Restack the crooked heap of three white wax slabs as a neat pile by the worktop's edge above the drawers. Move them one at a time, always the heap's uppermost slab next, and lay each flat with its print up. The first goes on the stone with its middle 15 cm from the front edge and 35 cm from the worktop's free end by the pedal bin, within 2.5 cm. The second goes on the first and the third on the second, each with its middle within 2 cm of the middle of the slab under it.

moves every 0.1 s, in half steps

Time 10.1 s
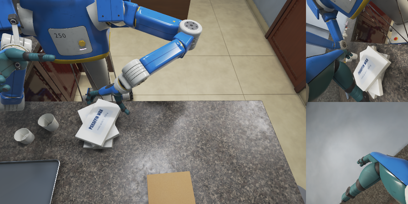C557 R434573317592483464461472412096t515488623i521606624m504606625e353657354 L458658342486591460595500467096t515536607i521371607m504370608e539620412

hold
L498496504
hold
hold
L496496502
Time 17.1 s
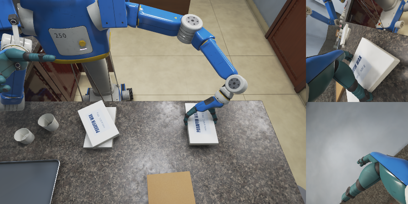C557 R434573317592483464461472412096t515488623i521606624m504606625e353658354 L557681339500591458600500501096t516515621i522385617m505385619e542623426

L496500502
L494508502
L492516502
L494518502
L494516502
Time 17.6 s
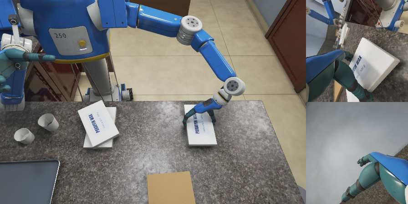C557 R434573317592483464461472412096t515488623i521606624m504606625e353658354 L556685339500591458600501501096t516515621i522385617m505385619e542625426

L496512502t501481504i499511504m500508502
L494506502t500494502i500504502m500503501
Lt500501499i500499499m500499499
L496494502t499503498i500497497m500497497
Lt499504498i500495496m500494496
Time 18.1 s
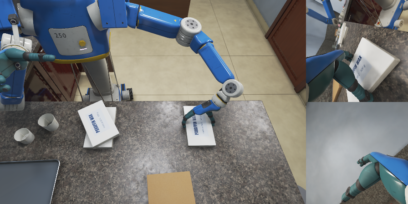C557 R434573317592483464461472412096t515488623i521606624m504606625e353658354 L556688339500591457600500501096t517517619i522383616m505384618e542626425

Lt500513492i500489491m500490493
Lt500512493i500492495m499494496
Lt499508495i499498500
Lt499502498
hold
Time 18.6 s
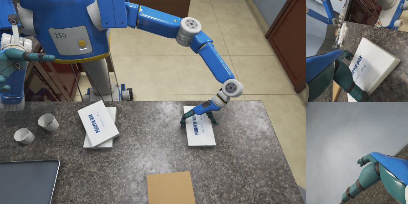C557 R434573317592483464461472412096t515488623i521606624m504606625e353658354 L556687339500591458600500501096t516530613i521375612m504376613e542626425

hold
hold
L494470502t500505495i500494495m500494496
L484446503
L454428504500494498500m500495496
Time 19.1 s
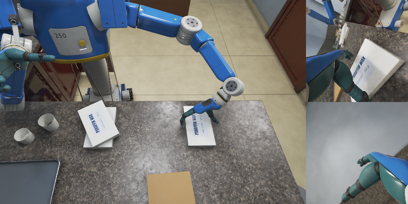C557 R434573317592483464461472412096t515488623i521606624m504606625e353658354 L555683339500590457600500501096t515534609i521372609m504372610e542624427

L420430505500488498500t500502497i500498498e512442554
L390442507500484500500e510432556
L376458505500484502500t500501499
L368476507500484502500
L368482505500484502500
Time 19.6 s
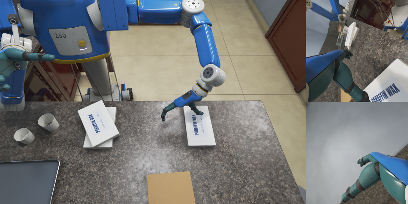C557 R434573318592483464461472412096t515488623i521606624m504606625e353658354 L531672340506591458599499513096t515536606i521370607m504370608e544609439

L368486507500484502500
L368486505498484502500
L368486505498484500500
L368486505498484500500e499488482
L368488505500484502500
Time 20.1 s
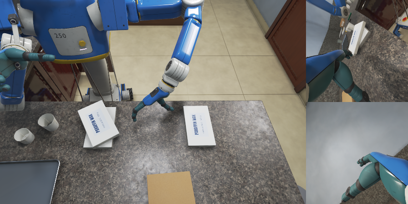C557 R434573318592483464461472412096t515488623i521606624m504606625e353658354 L501669341512591459596499526096t515536606i521370607m504370608e543603439

L370488505500484502500
L368488505500484502500
L370488505500484502500
L368492505500482502500
L370496503500482500500
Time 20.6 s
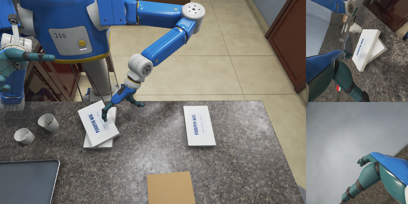C557 R434573318592483464461472412096t515488623i521606624m504606625e353658354 L470667342516591462592500539096t515536606i521370607m504370608e543614426

L370502503498482500500
L374508503498484500500
L390514505498486500500
L414516504498488500500
L450512504
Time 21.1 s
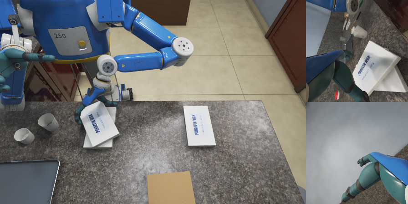C557 R434573317592483464461472412096t515488623i521606624m504606625e353658354 L443670343522591464586500550096t515536606i521370607m504370608e531636401

L478504503
hold
hold
hold
hold
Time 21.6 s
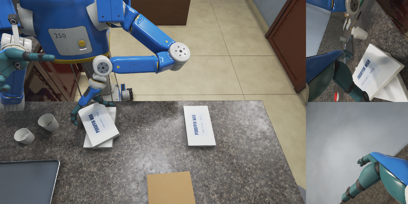C557 R434573317592483464461472412096t515488623i521606624m504606625e353658354 L441671343522591463586500551096t515536606i521370607m504370608e529639399

hold
L500500502
hold
hold
hold
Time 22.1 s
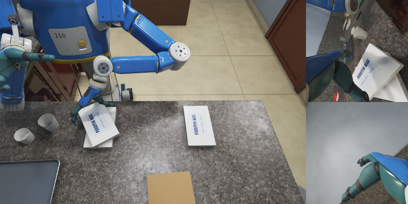C557 R434573317592483464461472412096t515488623i521606624m504606625e353658354 L441671343522591463586500551096t515536606i521370607m504370608e529639399

L502510500
L504524496
L506540492
L506546490t500496504i500505504m500505504
L506540492t500495505
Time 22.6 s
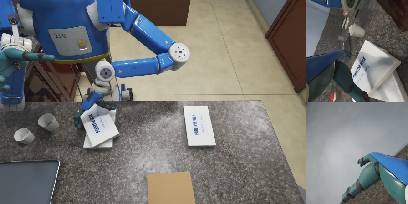C557 R434573317592483464461472412096t515488623i521606624m504606625e353658354 L442678341522591464586500551096t515536607i521371608m504371609e529642402

L504530496i500505504m500505504
L502516498500500500500t500497503i500504504m500504504
Lt500497503i500504504m500504504
Li500504504m500504504
Lt500497502i500501501m500505504
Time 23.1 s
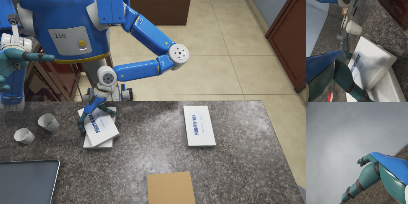C557 R434573317592483464461472412096t515488623i521606624m504606625e353657354 L443683340521591464586500551096t515530613i521377614m504378616e529643403

Lt500497502m500506504
L500498502m500506504
Lt500497502m500501500
Lt500497502
Lt500497502
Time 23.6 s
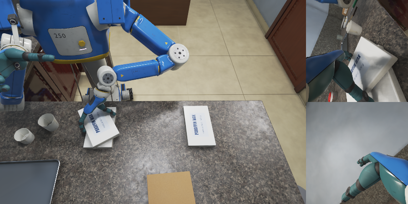C557 R434573317592483464461472412096t515488623i521606624m504606625e353658354 L443682340521591464586500551096t515525616i521377614m504380618e529643403

Lt500497502
Lt500497501
Lt500497501
hold
hold
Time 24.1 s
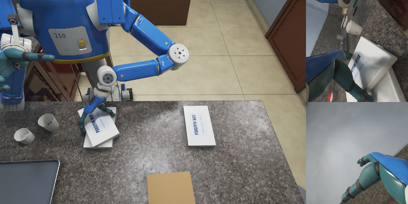C557 R434573317592483464461472412096t515488623i521606624m504606625e353658354 L443683340522591464586500551096t515521618i521377614m504380617e529643403

hold
Li500504502m500502500
Lt500493503i500510505m500506502
Lt501482506i500516507m500509503
Lt501474506i500520507m500511503
